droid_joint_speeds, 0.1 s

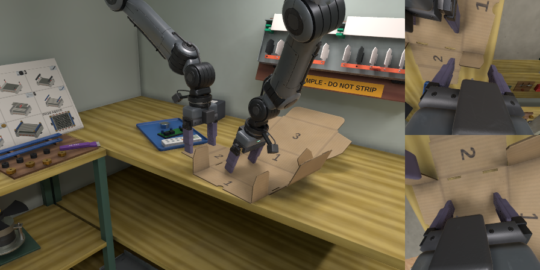R joints 20 -5 -85 39 -27 -21 1, 223 118 19, -8 36 -93, 98 21 0, 94. L joints -13 39 -61 99 -10 -57 -3, 107 168 85, 0 -1 -100, -98 -19 0, 80. Torso joints 745. Base. Camera -419 -751 512, 47 81 -35, 87 -50 0

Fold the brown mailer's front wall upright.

[0.00, 0.01, 0.00, 0.01, 0.00, 0.00, 0.00, 0.00, 0.13, -0.22, -0.12, -0.53, 0.14, 0.28, -0.12, 0.15, 0.000, 0.000, 0.000, 0.00]
